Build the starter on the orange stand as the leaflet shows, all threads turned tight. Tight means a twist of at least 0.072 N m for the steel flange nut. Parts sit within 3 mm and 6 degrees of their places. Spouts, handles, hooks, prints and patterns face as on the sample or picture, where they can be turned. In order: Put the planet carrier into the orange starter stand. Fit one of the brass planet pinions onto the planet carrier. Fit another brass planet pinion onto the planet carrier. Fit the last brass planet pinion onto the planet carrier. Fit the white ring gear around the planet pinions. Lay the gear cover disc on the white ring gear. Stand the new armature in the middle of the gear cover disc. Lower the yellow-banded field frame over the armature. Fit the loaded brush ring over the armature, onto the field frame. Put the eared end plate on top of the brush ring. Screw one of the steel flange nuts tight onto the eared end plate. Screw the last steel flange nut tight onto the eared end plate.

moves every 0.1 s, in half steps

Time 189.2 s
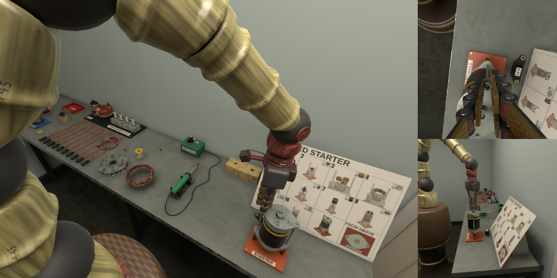C537 R545626340500600500528500596009e469495302

R497496499500544500500
R497496499500556500500
R497496499500554500500
R497496499500536500500
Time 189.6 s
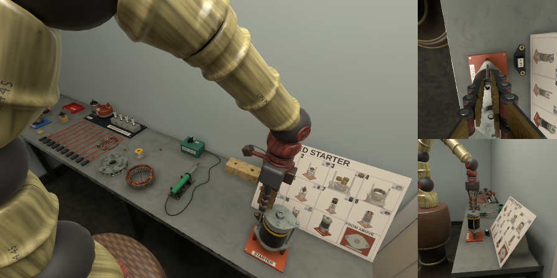C537 R545626340500600500558500581009e469495302

hold
hold
hold
R496496498500500500510
R496496498500500500506
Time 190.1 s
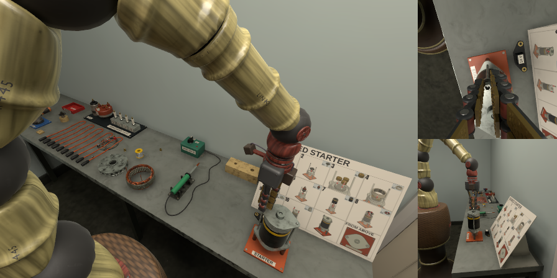C537 R545626340500600500564500577009e469495302

hold
hold
R497496499
hold
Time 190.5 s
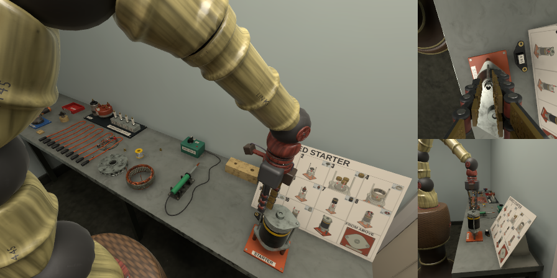C537 R544626340500600500563500577015e469495301

hold
R500498496
R500496496500500500485
hold
